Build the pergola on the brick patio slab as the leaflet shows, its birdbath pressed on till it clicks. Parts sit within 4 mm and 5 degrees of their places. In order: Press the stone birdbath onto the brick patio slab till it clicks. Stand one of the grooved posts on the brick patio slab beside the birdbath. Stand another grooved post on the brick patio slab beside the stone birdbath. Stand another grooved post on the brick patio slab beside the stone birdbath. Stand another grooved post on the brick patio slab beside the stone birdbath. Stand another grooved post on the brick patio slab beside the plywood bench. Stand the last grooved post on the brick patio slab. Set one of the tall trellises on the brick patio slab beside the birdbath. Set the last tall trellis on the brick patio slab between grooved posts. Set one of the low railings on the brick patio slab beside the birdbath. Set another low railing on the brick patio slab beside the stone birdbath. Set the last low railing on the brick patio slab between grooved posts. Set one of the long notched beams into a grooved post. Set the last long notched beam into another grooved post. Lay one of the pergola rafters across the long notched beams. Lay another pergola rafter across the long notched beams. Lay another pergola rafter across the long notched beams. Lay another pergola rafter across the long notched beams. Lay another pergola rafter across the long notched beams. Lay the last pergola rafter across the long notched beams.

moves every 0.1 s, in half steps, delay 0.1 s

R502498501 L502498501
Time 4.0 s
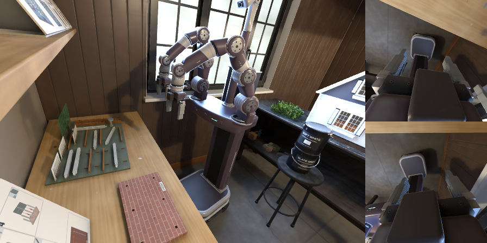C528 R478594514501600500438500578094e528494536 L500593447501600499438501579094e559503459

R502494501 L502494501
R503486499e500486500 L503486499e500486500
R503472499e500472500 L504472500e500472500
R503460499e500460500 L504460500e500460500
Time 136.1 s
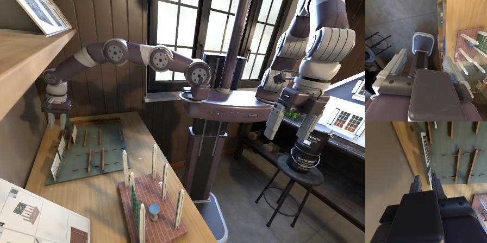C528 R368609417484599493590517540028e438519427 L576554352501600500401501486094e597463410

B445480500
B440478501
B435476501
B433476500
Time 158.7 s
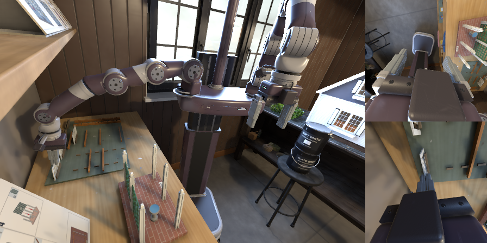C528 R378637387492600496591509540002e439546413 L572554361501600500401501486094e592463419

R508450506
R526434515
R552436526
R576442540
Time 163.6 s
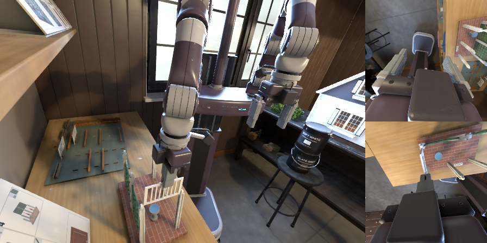C528 R500590330495600497453500588002e507484383 L572554361501600500401501486094e592463419

R501498503
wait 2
R503498504
R503500504
R503506504
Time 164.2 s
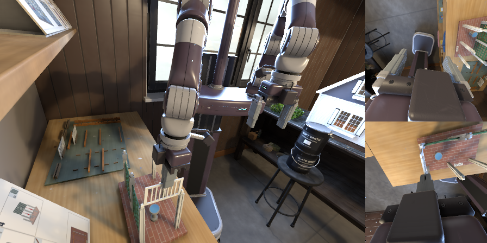C528 R500590330495600497453500588002e507484382 L572554361501600500401501486094e591463419

R503510504
R503508504
hold
R501498503
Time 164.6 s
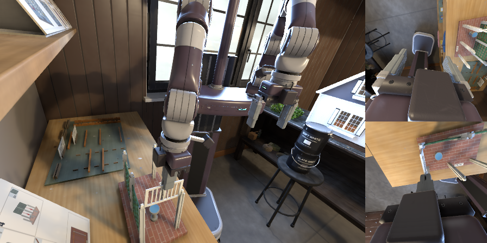C528 R500592330495600497453500588002e507486382 L572554361501600500401501486094e591463419

hold
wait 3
R500516500504500495500
R496538498506500492500
R496558498505500494500
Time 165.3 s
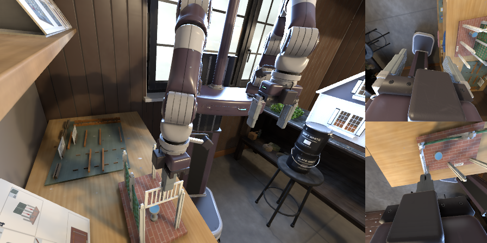C528 R500595330497600499453499588002e506487381 L572554362501600500401501486094e592463419

R498572499
R502584501
R501594503
R501600503
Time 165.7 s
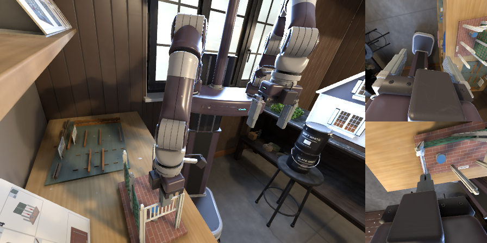C528 R499611329499600502453498588002e505498374 L572554361501600500401501486094e592463419

R501594503
R501576503
R502554501
R501540503
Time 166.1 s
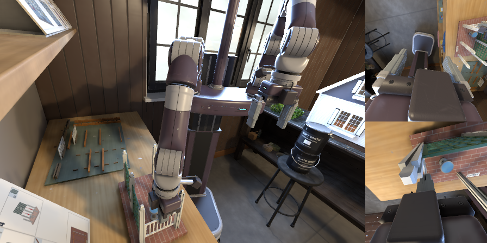C528 R499629330499600502453498588002e504513369 L572554361501600500401501486094e592463419

R501532503
R501518503
hold
hold
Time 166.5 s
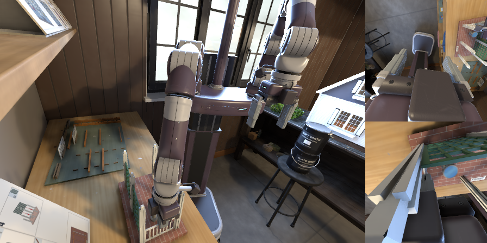C528 R499634330499600501453499588002e504518368 L572554362501600500401501486094e592463419

hold
hold
hold
R503502504500500500512
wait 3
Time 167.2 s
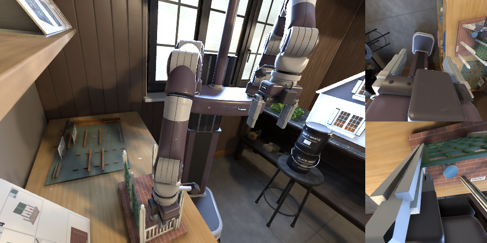C528 R499634330499600501453499588002e504518368 L572554362501600500401501486094e591463419

hold
hold
R501484503
R501464503
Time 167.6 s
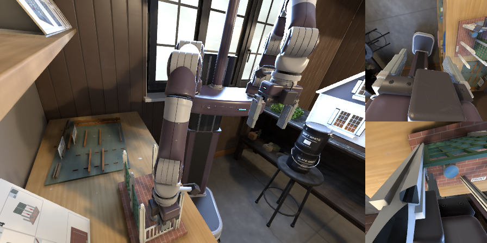C528 R499635330499600501453499588014e504518368 L572554361501600500401501486094e592463419

R501444503
R501430503
R501428503
R501438503500500500500
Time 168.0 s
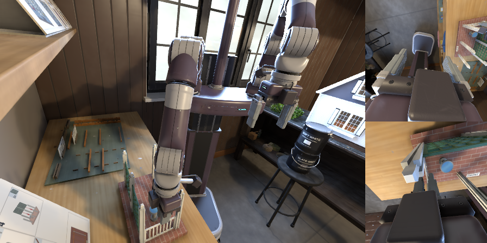C528 R499625330499600501453499588014e504510370 L572554361501600500401501486094e592463419

R501456503
hold
hold
hold
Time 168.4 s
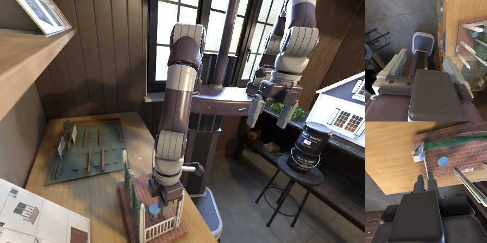C528 R499616330499600500453499588014e504503372 L572554362501600500401501486094e592463419

hold
R503496504 B499500500
B492497500
B479492500
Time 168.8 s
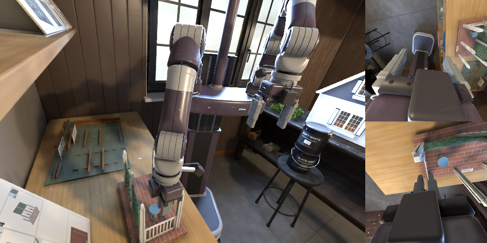C528 R499616330499600501453499588014e504503373 L572554361501600500401501486094e592463419

B464487500
B453483500
B447481500
B448481500
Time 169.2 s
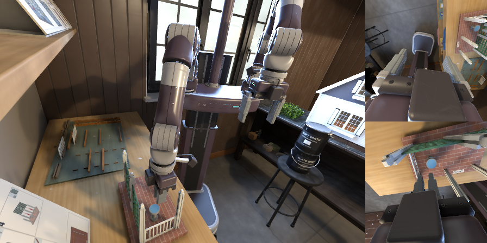C528 R493616342499600501453499588014e498502385 L566554373501600500401501486094e585463432

B455484500
B466488500
B482493500
hold
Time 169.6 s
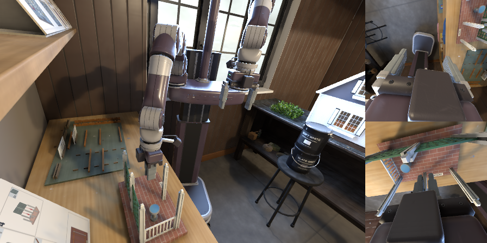C528 R483615362500600500453500588014e488503404 L555553394501600500401501486094e575463450

hold
hold
hold
hold
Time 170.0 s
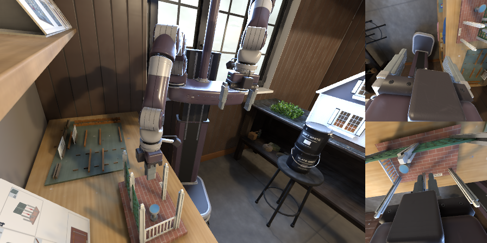C528 R483616360499600501453499588014e488503404 L556554392501600501401501486094e575463450

hold
hold
hold
R499500502500498500503
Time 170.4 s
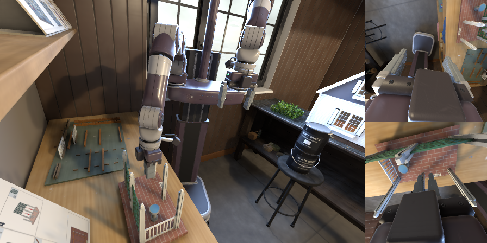C528 R483616361500600501453499588014e488503404 L555554393501600500401501486094e575463450

R484500521500492500500
R465500546500484500503
R446502568500474500500
R431504581500468500504
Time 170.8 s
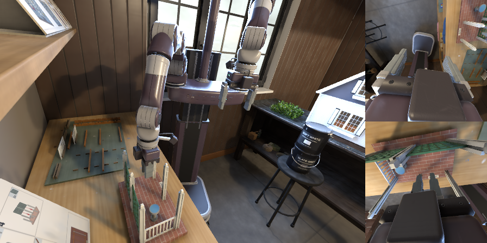C528 R478616367500600501446499584020e483500406 L555554393501600500401501486094e575463450

R424506586500466500500
R424508588499466502504
R424508588501464503500
R425506589502464501500
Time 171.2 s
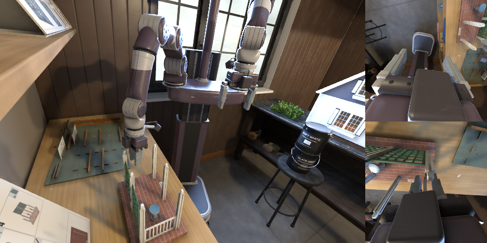C528 R462618384500600499427500568028e471497413 L555554393501600500401501486094e575463450

R425506591502464501500
R425506591501466503500
R424506588501464503500
R423506590501464503500
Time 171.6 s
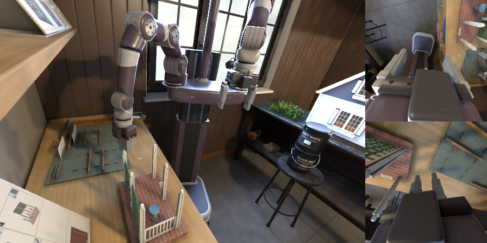C528 R447620402500600499412500547028e457496423 L555554393501600500401501486094e575463450

R423506590502464501500
R423506590502464501500
R422506592501464503500
R423506590501466503500
